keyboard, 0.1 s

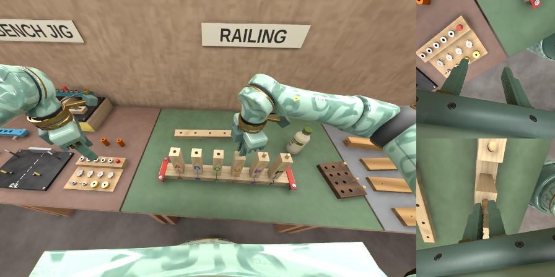R 111 395 264, 0 100 0, 27 0 -96, 10. L -359 364 245, -1 100 -1, 64 0 -76, 53. Base. Head -1 52. Camera 1419, 0 78 62, 100 0 0

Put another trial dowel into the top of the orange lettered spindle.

R> d1 f5 x10
